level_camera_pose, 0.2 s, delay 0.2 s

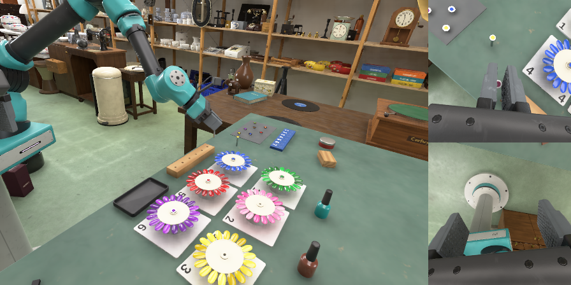R -340 178 303, 0 100 0, -17 0 -99, 94. L 28 311 720, 75 66 1, 1 0 -100, 11. Camera 401, 3 47 88, 100 -7 0
R415544326500600500483500401094 L507578430575566501501500400011

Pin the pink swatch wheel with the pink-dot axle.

L507574430575566501501500400000
